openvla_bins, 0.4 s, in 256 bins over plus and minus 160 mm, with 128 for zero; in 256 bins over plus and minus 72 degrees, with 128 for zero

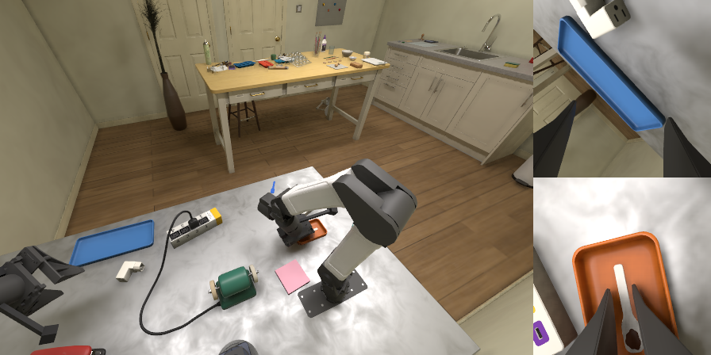R 156 180 744, 36 47 81, 35 73 -58, 18. L -489 260 527, 3 3 100, -68 73 -1, 75. Camera 652, 0 -74 -67

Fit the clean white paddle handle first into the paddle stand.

122 104 118 131 131 142 85 128 128 128 128 128 128 255
